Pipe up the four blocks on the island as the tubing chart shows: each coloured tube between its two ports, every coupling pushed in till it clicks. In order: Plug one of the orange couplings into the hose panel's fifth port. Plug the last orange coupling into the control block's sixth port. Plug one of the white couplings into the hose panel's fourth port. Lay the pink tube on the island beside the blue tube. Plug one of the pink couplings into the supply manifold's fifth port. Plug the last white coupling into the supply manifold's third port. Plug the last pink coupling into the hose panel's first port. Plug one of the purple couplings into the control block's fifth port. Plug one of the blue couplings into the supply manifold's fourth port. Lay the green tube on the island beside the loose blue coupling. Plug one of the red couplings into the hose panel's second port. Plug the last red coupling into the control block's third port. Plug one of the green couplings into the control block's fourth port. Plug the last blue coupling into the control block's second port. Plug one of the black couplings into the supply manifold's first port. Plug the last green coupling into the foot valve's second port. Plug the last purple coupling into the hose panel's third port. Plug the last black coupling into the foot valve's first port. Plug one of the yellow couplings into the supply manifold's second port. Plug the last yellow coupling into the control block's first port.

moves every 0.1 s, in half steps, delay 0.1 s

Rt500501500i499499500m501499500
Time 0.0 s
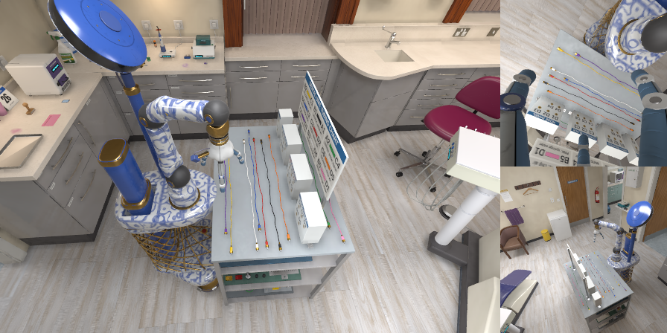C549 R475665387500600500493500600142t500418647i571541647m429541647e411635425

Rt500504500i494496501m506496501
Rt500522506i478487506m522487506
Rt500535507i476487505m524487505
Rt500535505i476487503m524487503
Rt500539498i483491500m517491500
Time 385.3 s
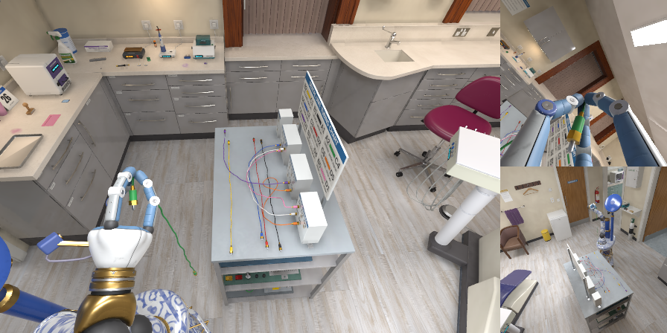C549 R445584313497469595587452487003t500491647i509505648m492504647e394664265

hold
B500503499
B499505498
B499505498
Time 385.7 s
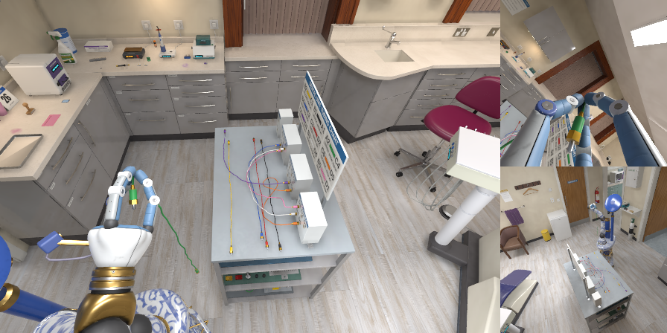C549 R444584314497469595587452487003t500491647i509505648m492504647e393664266

hold
hold
hold
B500501499
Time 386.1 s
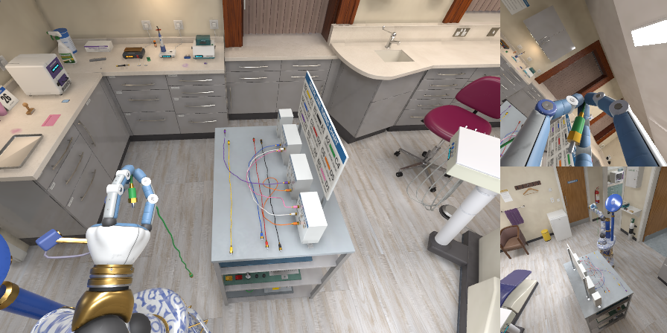C549 R443584314498469595587452487003t500491647i509505648m492504647e393664266

B500502499
hold
B500502499
B500503499
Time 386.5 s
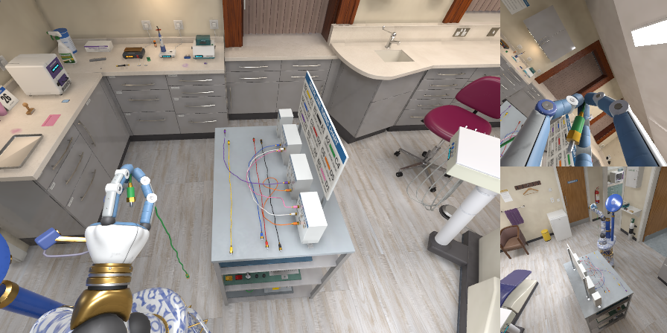C549 R443584315498469595587452487003t500491647i509505648m492504647e392664266

B500503499
B500503498
B499503498
B499504498
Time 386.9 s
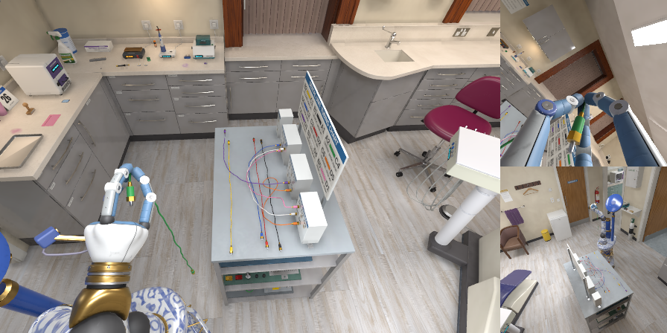C549 R443584315498469595587452486003t500491647i509505648m492504647e391664267

B500504498
B500504498
B500504499
B499505498
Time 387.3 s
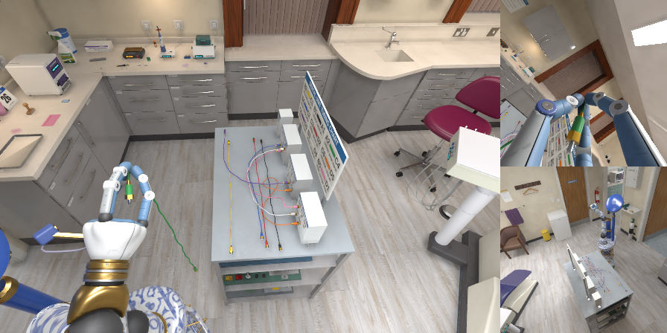C549 R442584316499469595587452486003t500491647i509505648m492504647e390664268

B499505498
B500505498
B500505498
B499506498
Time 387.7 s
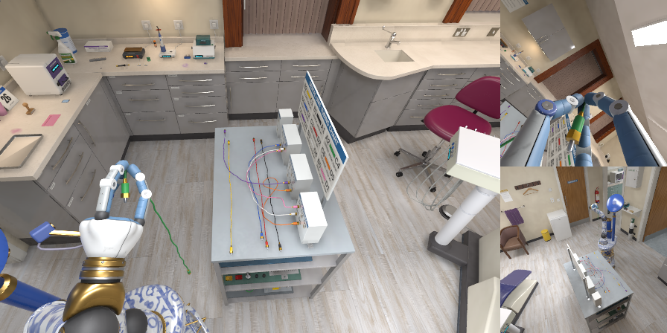C549 R440584317499469595587452485003t500491647i509505648m492504647e389664270

B499506497
B500505497
B500505498
B499506498
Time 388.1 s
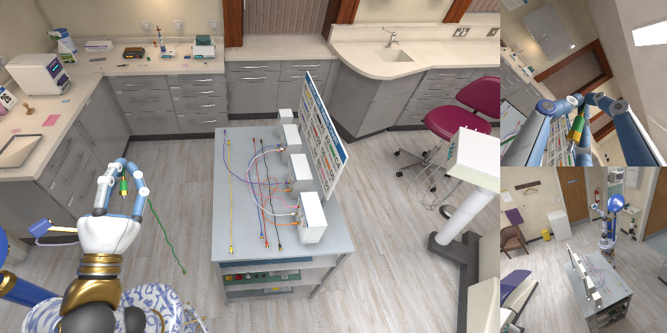C549 R439584319500469595586452485003t500491647i509505648m492504647e387664271

B499506497
B500505497
B500505498
B499506498
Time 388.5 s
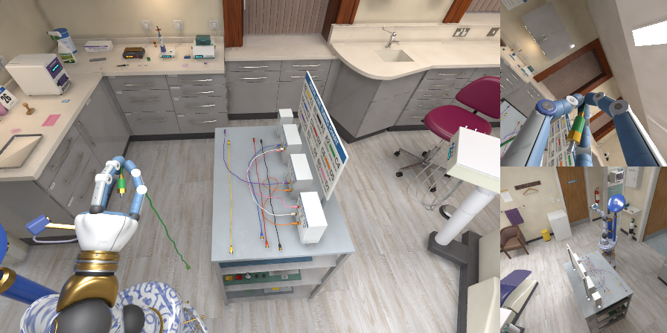C549 R437584320501469595586452484003t500491647i509505648m492504647e385664273

B499506498
B500505498
B500504498
B499505498
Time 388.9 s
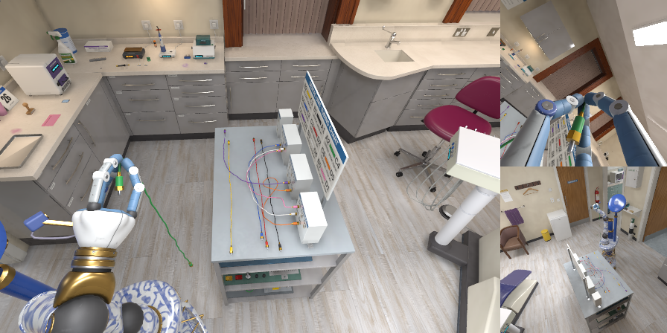C549 R436584321501469595586452483003t500491647i509505648m492504647e383664275

B499505498
B500504498
B500504498
B500504498
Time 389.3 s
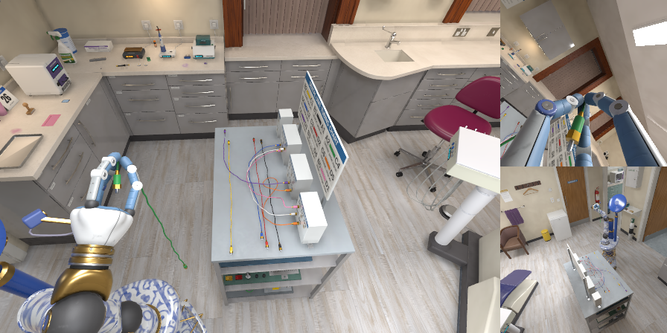C549 R435584322502469595586452483003t500491647i509505648m492504647e382664276

B500504498
B500503498
B499503499
B499503499
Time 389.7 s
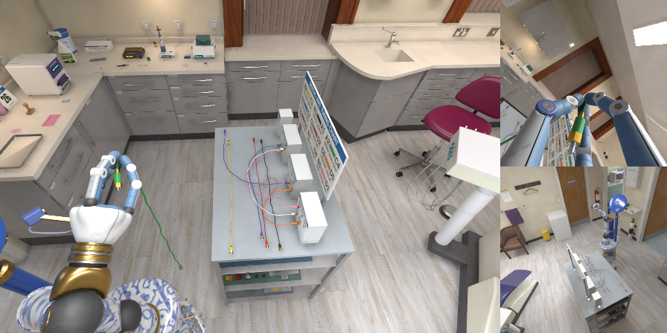C549 R434584323502469595586452482003t500491647i509505648m492504647e381664277

hold
B500502499
hold
hold
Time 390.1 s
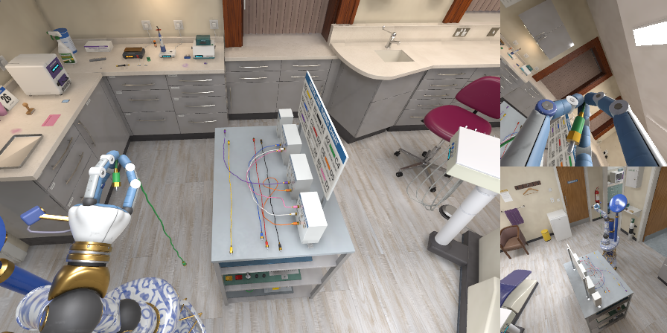C549 R434584323503469595586452482003t500491647i509505648m492504647e380664278

B500501500
hold
hold
B500503498
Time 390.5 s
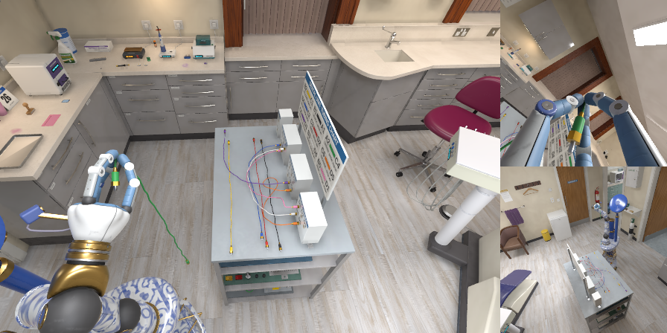C549 R433584324503469595586452482003t500491647i509505648m492504647e380664278

B500506497
B499506497
B499504498
hold
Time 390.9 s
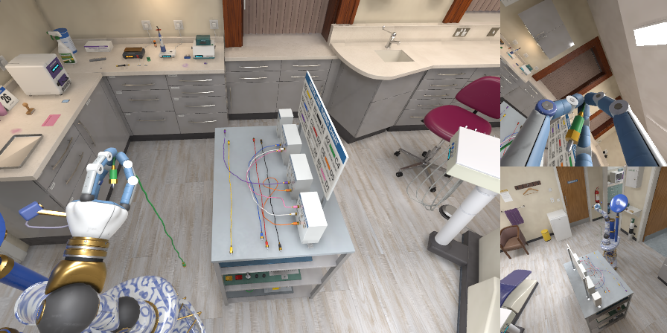C549 R432584325503469595586452482003t500491647i509505648m492504647e379664279

hold
hold
B500501500
hold
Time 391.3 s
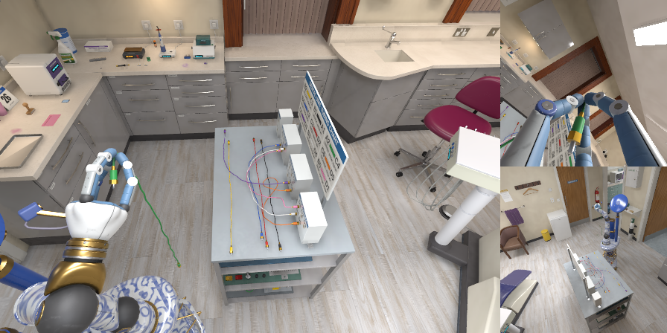C549 R432584325503469595586452481003t500491647i509505648m492504647e378664280

B500502499
B500503499
B500503499
B500503499
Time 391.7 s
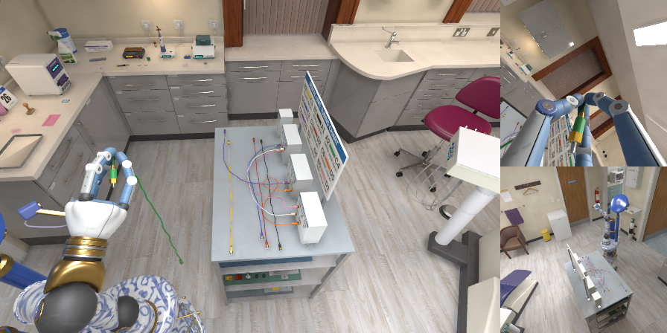C549 R431584325504469595586452481003t500491647i509505648m492504647e378664280

B499503498
B499503498
B500504498
B500504498
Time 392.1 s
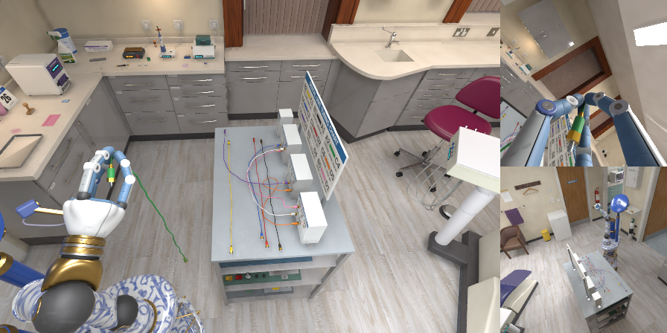C549 R431584326504469595586452481003t500491647i509505648m492504647e377664281

B500504498
B499504499
B499505498
B500505498
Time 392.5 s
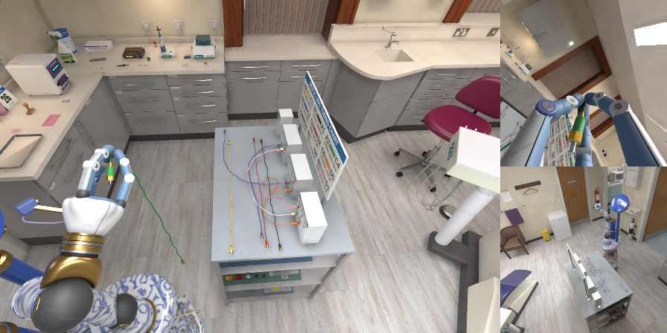C549 R429584327505469595586452480003t500491647i509505648m492504647e375664283

B500505498
B499505498
B499506497
B500506497
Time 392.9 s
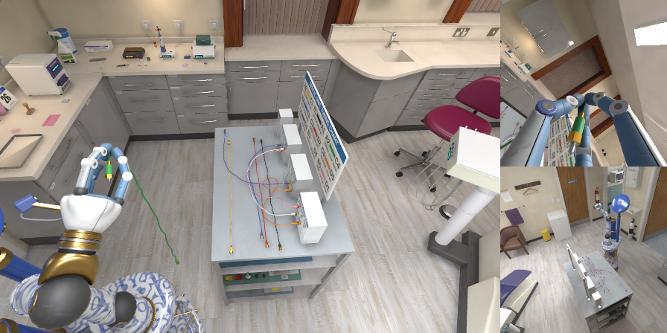C549 R428584328505469595585452480003t500491647i509505648m492504647e374664284

B500505498
B499505498
B499506498
B500506497
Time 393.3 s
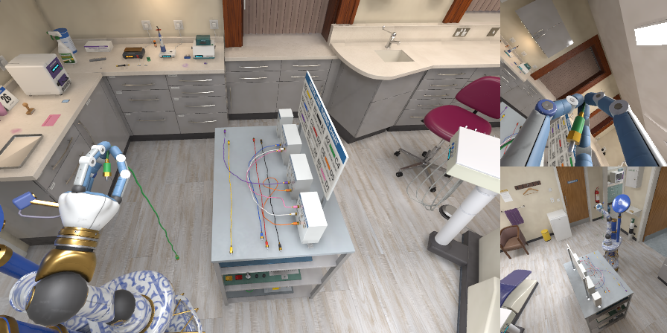C549 R427584329506469595585452479003t500491647i509505648m492504647e373664286

B500505497
B499505498
B499505498
B500506498
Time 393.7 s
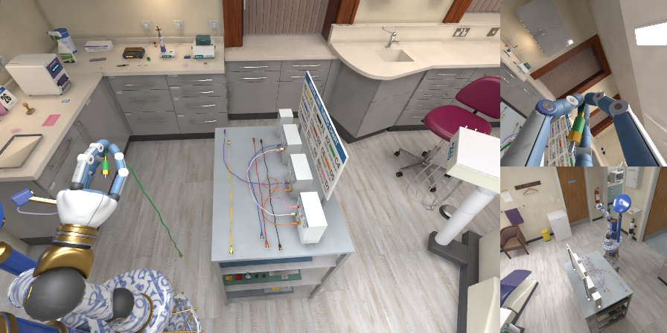C549 R426584331507469595585452479003t500491647i509505648m492504647e371664288

B500505498
B499505498
B499505498
B500505498
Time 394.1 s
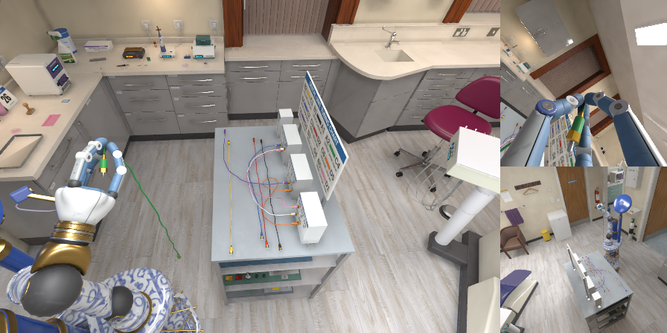C549 R424584332507469595585452478003t500491647i509505648m492504647e369664289

B500504498
B500504498
B500504498
B500504498
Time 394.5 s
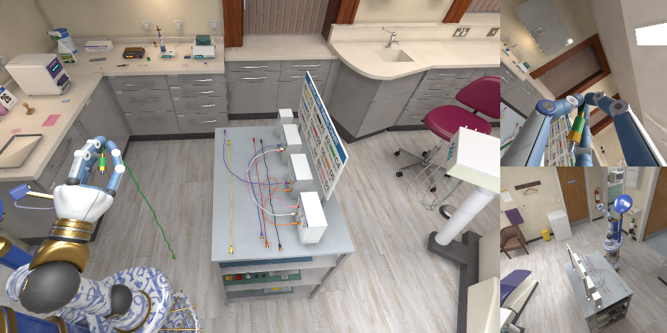C549 R424584333508469595585452478003t500491647i509505648m492504647e368664290

B499503498
B499503499
hold
B500502499
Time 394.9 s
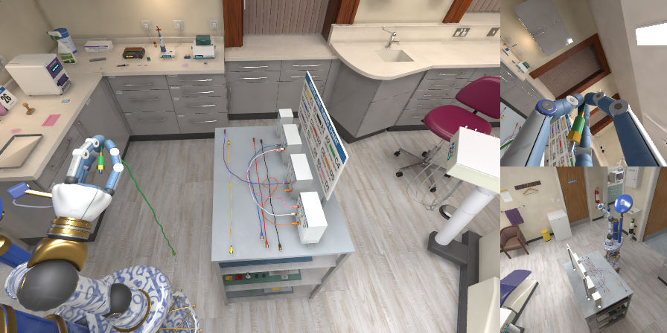C549 R423584334508469595585452477003t500491647i509505648m492504647e367664291

B500502499
hold
B500501499
hold
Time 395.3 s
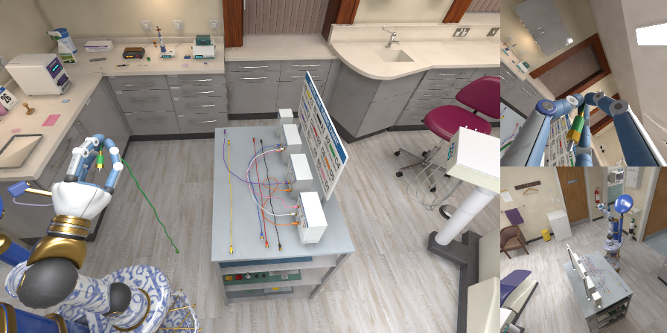C549 R423584334508469595585452477003t500491647i509505648m492504647e367664292

hold
B500501500
B500503499
B500504498
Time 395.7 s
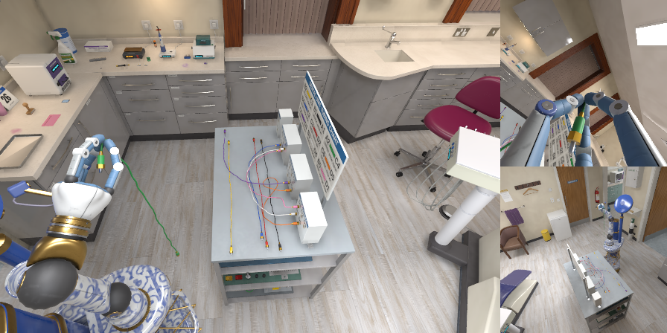C549 R423584334508469595585452477003t500491647i509505648m492504647e367664292

hold
hold
B499500500
B499501500
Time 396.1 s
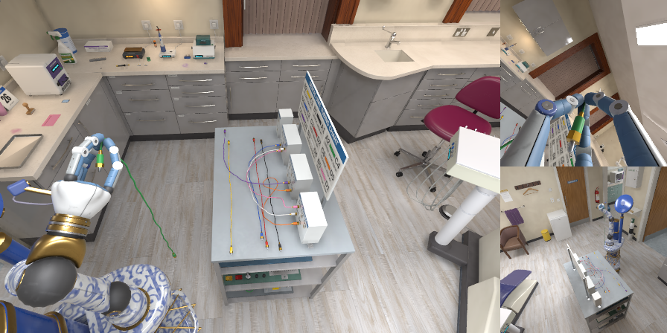C549 R422584335509469595585452477003t500491647i509505648m492504647e366664293

B500502500
hold
B500502499
B500503498
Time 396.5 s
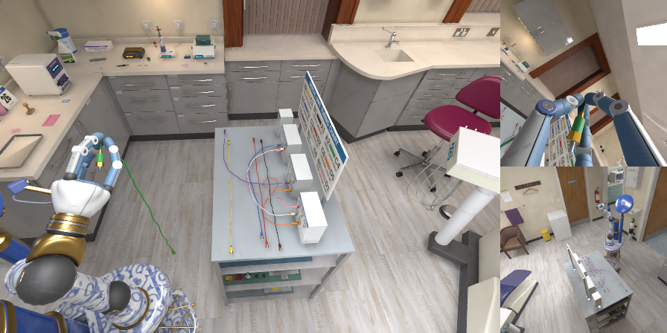C549 R422584335509469595585452477003t500491647i509505648m492504647e365664293

B500503498
B500503499
B499503499
B499504498
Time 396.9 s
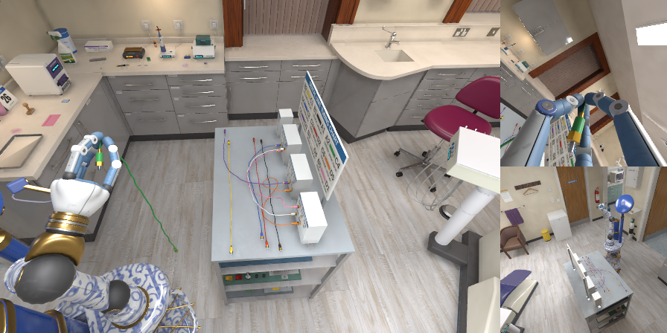C549 R421584336509469595585452476003t500491647i509505648m492504647e365664294

B500504498
B500504498
B499504498
B499505498
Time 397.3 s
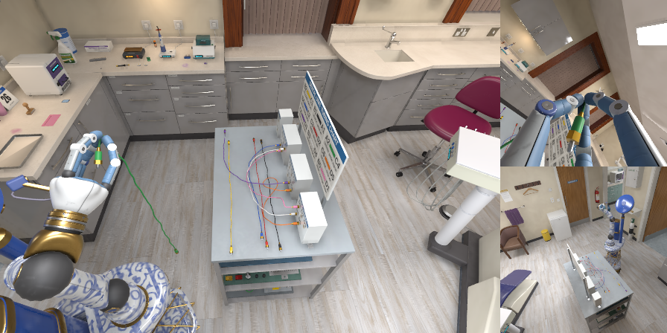C549 R420584337510469595584452476003t500491647i509505648m492504647e363664296

B500505498
B500505498
B499505498
B499505498
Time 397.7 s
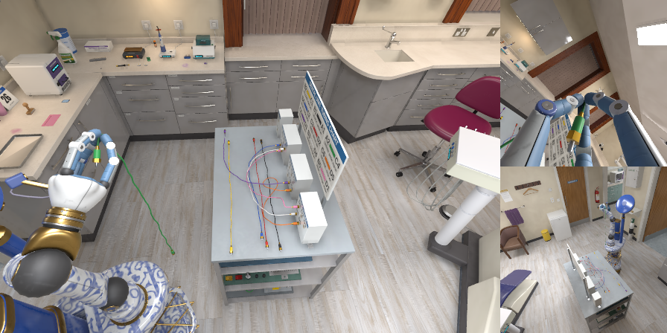C549 R419584338510469595584452475003t500491647i509505648m492504647e362664297

B500505498
B500506497
B499506497
B499506498
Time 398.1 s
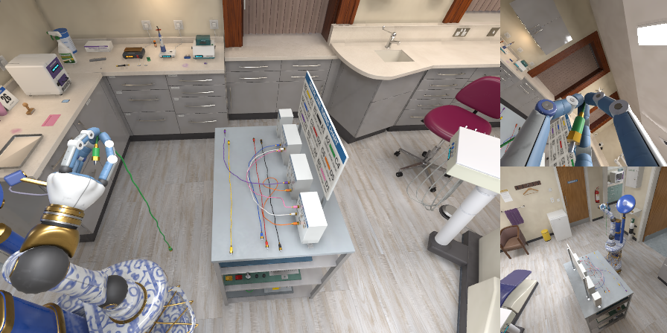C549 R418584340511469594584452475003t500491647i509505648m492504647e361664299

B500505498
B500505498
B499506497
B499506497
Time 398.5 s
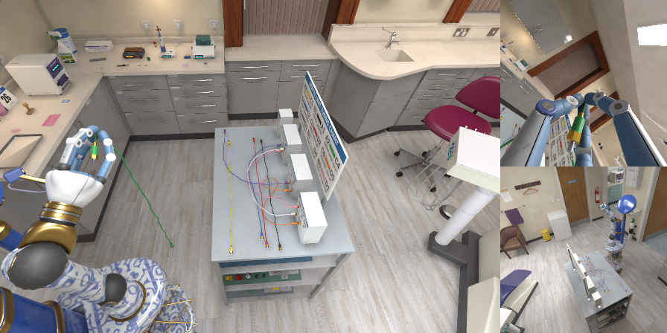C549 R417584341512469594584452474003t500491647i509505648m492504647e360664301

B500505498
B500505498
B499505498
B499505498
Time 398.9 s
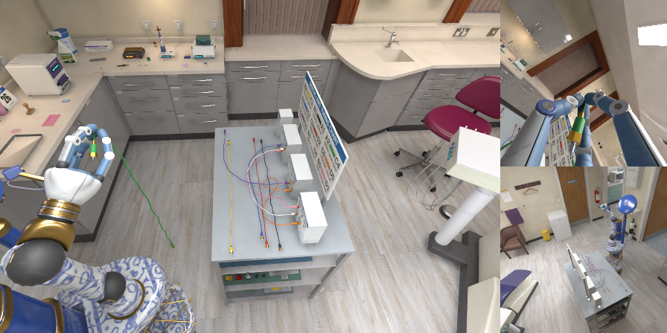C549 R416584342512469594584452473003t500491647i509505648m492504647e358664302

B500505498
B500504498
B500504498
B500504498
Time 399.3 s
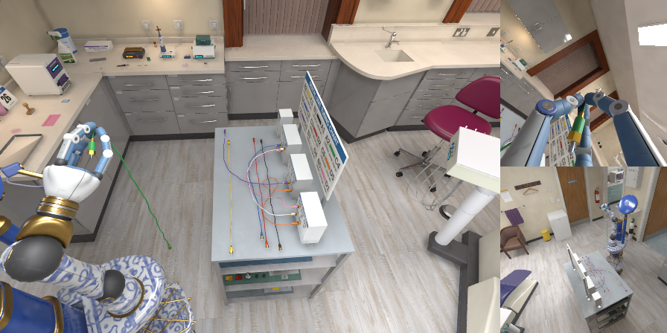C549 R415584344513469594584452473003t500491647i509505648m492504647e357664304

B499504498
B499503499
B500503499
hold
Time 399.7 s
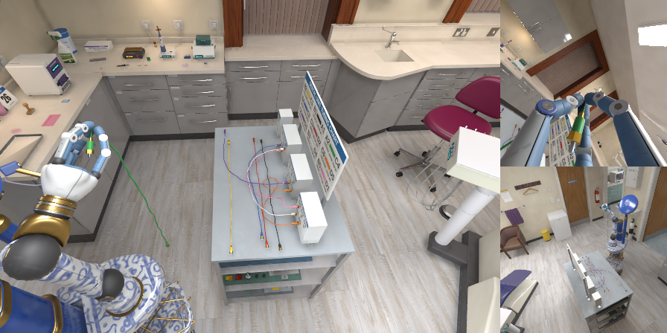C549 R413584344513469594583452473003t500491647i509505648m492504647e356664305

B500502499
B499502499
B500502499
B500502499
